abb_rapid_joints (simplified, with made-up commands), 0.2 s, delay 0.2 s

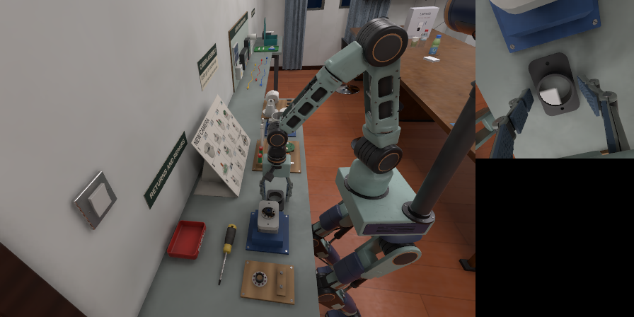R joints -17 10 -19 134 6 37 92, 359 -4 29, 0 0 -100, 99 -14 0, 78. Torso joints 306. Base. Camera 438 657 731, 7 -79 -61, -100 -3 -7
MoveAbsJ [-16.7,10.1,-18.7,133.9,5.7,36.8,91.7], v10, fine, tool0;
g_MoveTo 78.4;
Set_torso [306.3];
Set_base [0.0,0.0,0.0];

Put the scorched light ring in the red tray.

MoveAbsJ [-17.5,7.0,-19.1,132.7,3.8,40.8,93.8], v100, fine, tool0;
Set_base [0.1,-0.2,0.0];
